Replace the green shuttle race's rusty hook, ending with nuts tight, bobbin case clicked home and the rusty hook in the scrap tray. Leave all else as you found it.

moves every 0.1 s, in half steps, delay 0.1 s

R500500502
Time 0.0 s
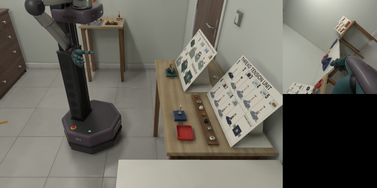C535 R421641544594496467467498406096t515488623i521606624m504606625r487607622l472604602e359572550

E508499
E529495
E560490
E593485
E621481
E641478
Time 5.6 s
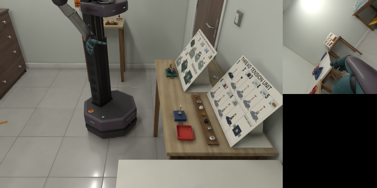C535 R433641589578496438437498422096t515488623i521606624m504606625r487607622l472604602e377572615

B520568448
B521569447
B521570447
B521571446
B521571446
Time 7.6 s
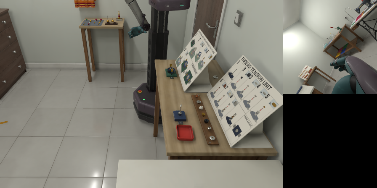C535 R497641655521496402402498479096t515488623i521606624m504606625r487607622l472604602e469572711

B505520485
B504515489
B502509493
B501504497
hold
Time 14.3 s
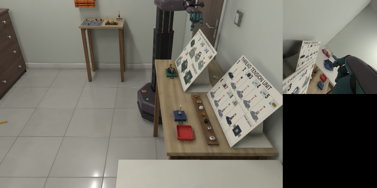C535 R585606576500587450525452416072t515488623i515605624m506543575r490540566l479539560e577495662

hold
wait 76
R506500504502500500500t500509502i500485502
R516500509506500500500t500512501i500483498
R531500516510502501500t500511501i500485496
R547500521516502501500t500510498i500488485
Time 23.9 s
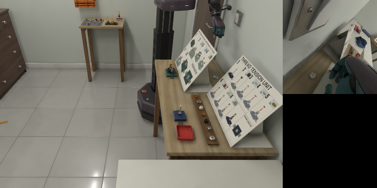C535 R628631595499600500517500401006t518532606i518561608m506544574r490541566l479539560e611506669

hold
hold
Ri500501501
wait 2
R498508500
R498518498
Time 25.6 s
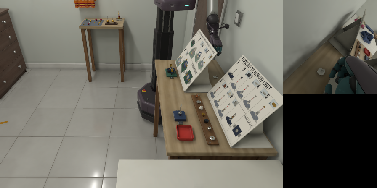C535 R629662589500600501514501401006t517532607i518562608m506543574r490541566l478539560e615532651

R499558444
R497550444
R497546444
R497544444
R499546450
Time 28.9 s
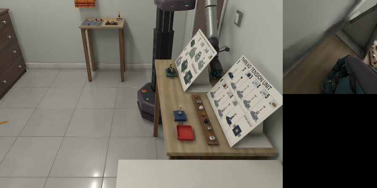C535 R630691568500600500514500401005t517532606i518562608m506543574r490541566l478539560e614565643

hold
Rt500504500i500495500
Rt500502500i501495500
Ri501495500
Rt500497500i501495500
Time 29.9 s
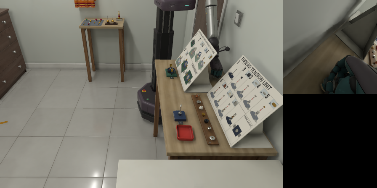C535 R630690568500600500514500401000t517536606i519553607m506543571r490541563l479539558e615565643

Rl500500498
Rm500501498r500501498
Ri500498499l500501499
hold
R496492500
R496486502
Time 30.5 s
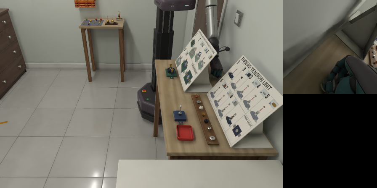C535 R630690568500600500514500401000t517536606i519553608m506544569r490541561l479540555e615564643

R498476502
R498470502
R498468502
R498472502i501497499m500500499r500500499l500500499
R498480502
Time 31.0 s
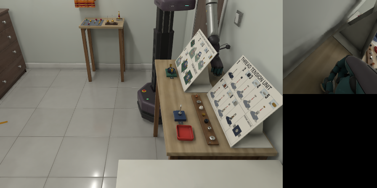C535 R630685568500600500514500401000t517536606i519553608m506544568r490541561l479540555e614559643

hold
Rt501503499m500500499
hold
Ri500497498
Rr499501499l500500499
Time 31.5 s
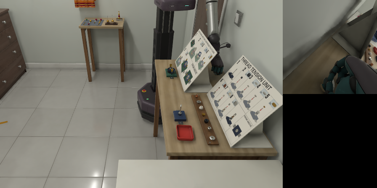C535 R630684568500600500514500401000t518536606i520552608m506544567r490541560l479540554e615558643

R496492504
R495482510t500503499m500500499
R493468520
R492454532
R493444548r500500499
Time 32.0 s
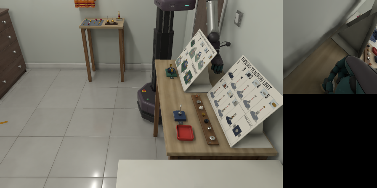C535 R629680570500600500514500401000t517536606i519552608m506544566r490542559l478540554e614553643

R494438564
R496438576t501504499m500500499
R495436580
R495428580t501504498i501496498l501501499
R496412578
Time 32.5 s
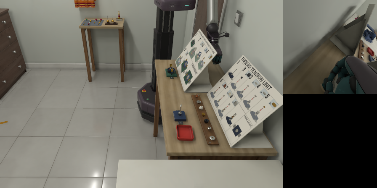C535 R629667584500600499514499401000t518537606i519552608m506544565r490542558l478541553e615536649

R496392566m500500499r500501499
R493374546
R494362528
R493356516
R493354512
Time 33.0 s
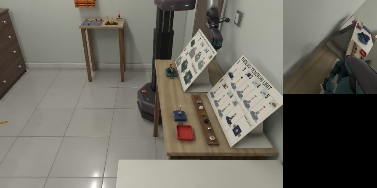C535 R628643593500600499514499401000t518537606i520552608m506544564r490543558l479541552e613514662

R493354510
R487358511500500500500
R473364512496498500500
R443388515488496501500
R405424519476494503500
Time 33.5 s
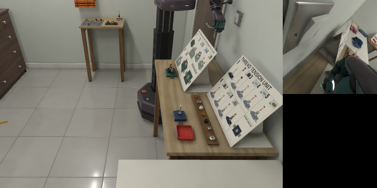C535 R625615595500600497515497401000t518537606i520552608m506544564r490543558l479541552e608496680

R375462521468490502500
R358486524462488504500
R358498524458486504500
R364510526454484501500
R374520529454484501500
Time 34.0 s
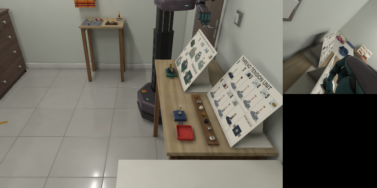C535 R597611598498596471523472407000t518537606i520552608m506544564r490543558l479541552e584489674

R382530527454484499500
R392534526458484500500
R405536523462486500500
R419530519466488500500
R435526516472492500500
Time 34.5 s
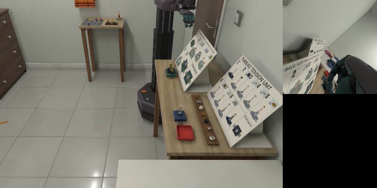C535 R577617602502583445532447421000t518537606i520552608m506544564r490543558l479541552e575501654

R449518513480494501500
R465514508488496501500
R480508505492498500500
hold
hold
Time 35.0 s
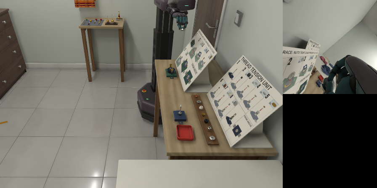C535 R570619603504578437534440428000t518537606i520552608m506544564r490543558l479541552e571510646

hold
hold
hold
R498498502 B498495505
B495487513
R494498502 B492478522
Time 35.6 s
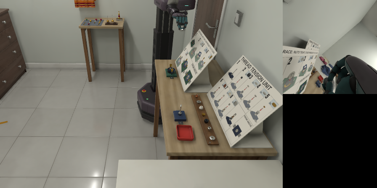C535 R571619603504578437535440428000t518537606i520552608m506544564r490543558l479541552e570510646

B490469531
B487461539
B485454546
B483448552
B482442558
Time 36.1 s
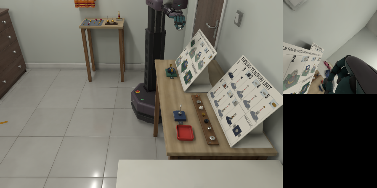C535 R566619607513578438545440434000t518537606i520552608m506544564r490543558l479541552e559510650

B481438562
B481436564
B481435565
B481435566
B480436565
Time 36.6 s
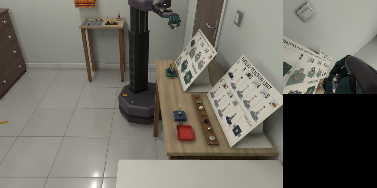C535 R560619612526578442558440445000t518537606i520552608m506544564r490543558l479541552e546510652

B481439562
B482443557
B484448552
B485454546
B487461539
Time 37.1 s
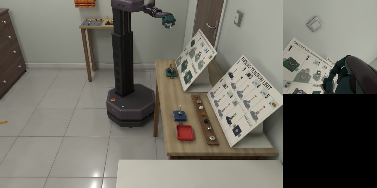C535 R551619615539578451569440461000t518537606i520552608m506544564r490543558l479541552e527510651

B490470531
B493479522
B495487513
hold
B501496502
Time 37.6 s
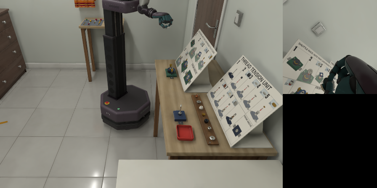C535 R548619616544578454573440467000t518537606i520552608m506544564r490543558l479541552e522510649

B502492504
B503485507
B503479509
B504473511
B506469514
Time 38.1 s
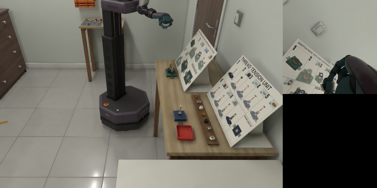C535 R547619612545578455573440469000t518537606i520552608m506544564r490543558l479541552e519510643

B507464516
B508459518
B508454521
B509450523
B510446524
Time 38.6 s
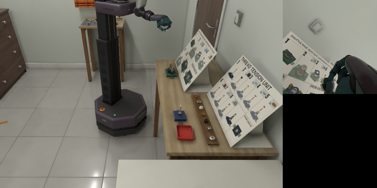C535 R544619600547578458575440473000t518537606i520552608m506544564r490543558l479541552e515510630

B511443525
B512439527
B513436529
B513434530
B513432531
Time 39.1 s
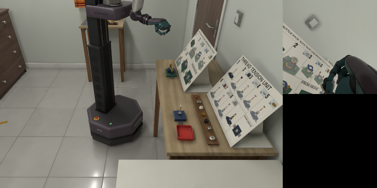C535 R541619576552578464578440482000t518537606i520552608m506544564r490543558l479541552e508510601

B514430531
B514429532
B514428533
B515428533
B515428532
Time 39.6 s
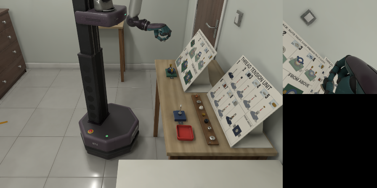C535 R540619551556578470579440491000t518537606i520552608m506544564r490543558l479541552e504510571

B514428532
B514429532
B514431531
B513433530
B512435529
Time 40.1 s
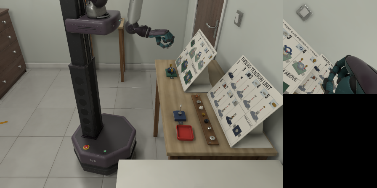C535 R542619526559578477580440501000t518537606i520552608m506544564r490543558l479541552e504510542

B512438528
B512441527
B511444526
B510447524
B509452521
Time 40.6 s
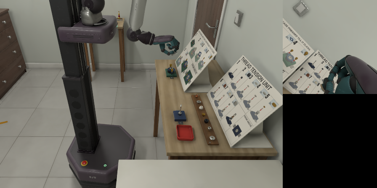C535 R546619505561578483579440509000t518537606i520552608m506544564r490543558l479541552e507510518

B508457519
B507461517
B506466516
B505471513
B504476511
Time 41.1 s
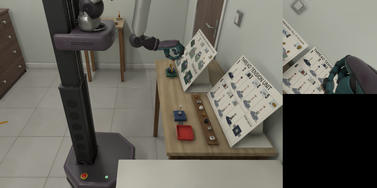C535 R550619492562578487579440514000t518537606i520552608m506544564r490543558l479541552e509510504

B503482508
B502488506
B501493503
hold
hold
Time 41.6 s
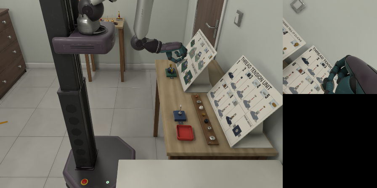C535 R552619486562578489578440516000t518537606i520552608m506544564r490543558l479541552e511510498

hold
R498502500
R499514506501496504500e505508493
R498538523502490510500e511518480
R496570545504480520500e518532462
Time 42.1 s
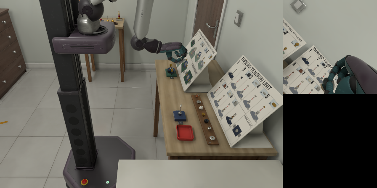C535 R552620487561578490579441517000t518537606i520552608m506544564r490543558l479541552e511511497

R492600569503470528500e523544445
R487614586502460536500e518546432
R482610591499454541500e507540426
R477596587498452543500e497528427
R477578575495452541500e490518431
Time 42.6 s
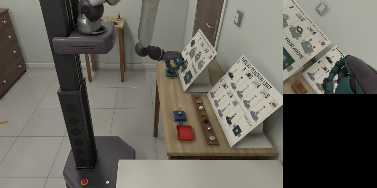C535 R549641503544590503584458536000t518537606i520552608m506544564r490543558l479541552e514520484

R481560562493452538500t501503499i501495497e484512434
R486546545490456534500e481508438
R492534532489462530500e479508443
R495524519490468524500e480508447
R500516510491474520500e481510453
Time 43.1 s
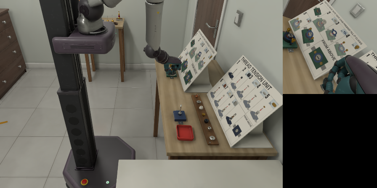C535 R546653514518598507576482562000t518536606i520552608m506544564r490543558l479541552e511522472

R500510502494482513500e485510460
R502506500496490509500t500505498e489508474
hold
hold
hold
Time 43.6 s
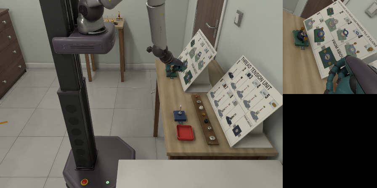C535 R546655515509599504571490570000t518539606i521550606m506544564r490543558l479541552e509523467

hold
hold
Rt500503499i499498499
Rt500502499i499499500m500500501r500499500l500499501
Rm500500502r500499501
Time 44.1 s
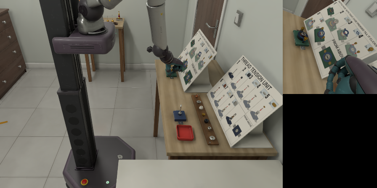C535 R546655515509599504571490570000t518539606i520550607m506544564r490543558l479541552e509523467

R498506500i500499500m500500503r500499502l500499502e500508498
R498520500e500522498
R498538498e500540500
R498554498m500500501r500500501e502556500
R498568500e506568501
